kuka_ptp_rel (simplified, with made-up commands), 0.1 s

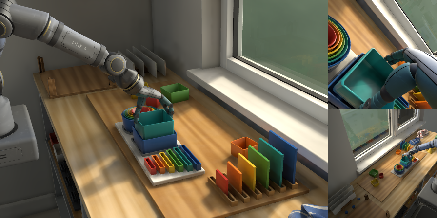R joints 73 35 56 110 -47 17 11, 515 -163 116, 2 -3 -100, 100 -4 2, 81, tips 13 -14 101, 18 93 103, 3 91 105. Torso joints 537. Base. Camera 123 -1283 651, 33 86 -39, 93 -37 -4

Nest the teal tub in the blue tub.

PTP_REL {A1 -1.43, A2 0.33, A3 -1.82, A4 0.01, A5 -0.72, A6 -1.12, A7 0.76}
GRIP(78.7)
